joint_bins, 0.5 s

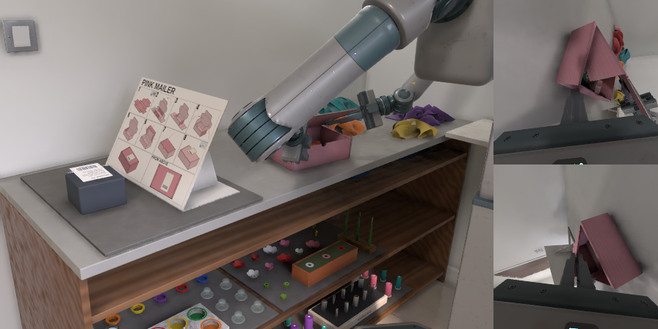R joints 45 65 -106 121 -77 -34 -118, 478 -190 960, 70 67 -26, -46 13 -88, 6. L joints 35 45 -78 116 -128 30 -100, 451 18 891, 20 -76 -62, 16 -60 79, 0. Torso joints 873. Base. Camera -246 1227 1381, 57 -74 -35, -79 -61 2

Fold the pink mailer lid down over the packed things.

141 132 131 130 151 154 145 0 132 157 130 158 136 134 127 98 128 128 128 128
